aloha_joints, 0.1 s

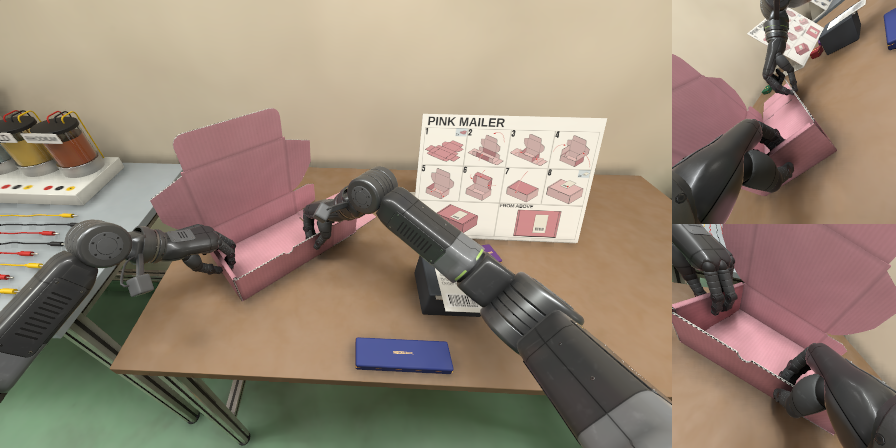R joints 59 12 -54 77 58 -66 9, 542 49 51, -12 17 -98, 73 69 3, 0, tips 16 38 123, 21 49 124, 6 49 123, -10 43 55, -22 42 50. L joints 24 50 -18 106 77 -62 -28, 469 248 50, 16 -15 -98, -62 76 -21, 8, tips 16 -41 123, 23 -63 125, 6 -64 124, -10 -44 58, -22 -42 51. Torso joints 308. Base. Head 0 42. Camera 84 0 544, 73 0 -69, 0 -100 0
[0.415, 0.881, -0.310, 1.849, 1.343, -1.086, -0.496, 0.08, 0.016, -0.041, 0.123, 0.023, -0.063, 0.125, 0.006, -0.064, 0.124, -0.010, -0.044, 0.058, -0.022, -0.042, 0.051, 1.028, 0.216, -0.944, 1.348, 1.006, -1.152, 0.154, 0.00, 0.016, 0.038, 0.123, 0.021, 0.049, 0.124, 0.006, 0.049, 0.123, -0.010, 0.043, 0.055, -0.022, 0.042, 0.050, 0.308, 0.000, 0.000, 0.000, -0.001, 0.734]

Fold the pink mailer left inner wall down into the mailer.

[0.430, 0.878, -0.319, 1.834, 1.356, -1.113, -0.484, 0.12, 0.016, -0.039, 0.123, 0.023, -0.065, 0.125, 0.006, -0.066, 0.124, -0.010, -0.043, 0.057, -0.022, -0.042, 0.051, 1.013, 0.215, -0.954, 1.336, 0.998, -1.144, 0.149, 0.00, 0.020, 0.072, 0.105, 0.019, 0.035, 0.117, 0.004, 0.034, 0.115, -0.011, 0.043, 0.055, -0.022, 0.042, 0.050, 0.308, 0.000, 0.000, 0.000, 0.000, 0.733]
